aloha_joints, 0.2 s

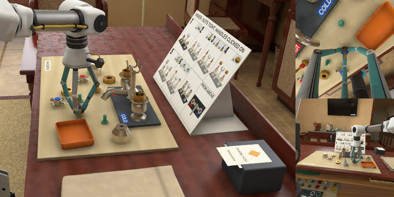R joints 40 56 -56 91 -117 80 19, 476 -308 35, 0 0 -100, -98 -17 0, 19, tips 0 -15 199, 15 8 200, -13 8 200. Torso joints 435. Base. Camera 298 -1375 626, 31 83 -45, 94 -33 6
[0.696, 0.970, -0.980, 1.580, -2.037, 1.401, 0.331, 0.11, 0.000, -0.015, 0.199, 0.015, 0.008, 0.200, -0.013, 0.008, 0.200, 0.435, 0.000, 0.000, 0.000]

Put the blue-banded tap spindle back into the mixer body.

[0.716, 0.987, -0.969, 1.613, -2.019, 1.436, 0.342, 0.02, 0.000, -0.006, 0.196, 0.003, 0.002, 0.196, -0.001, 0.000, 0.195, 0.435, 0.000, 0.000, 0.000]
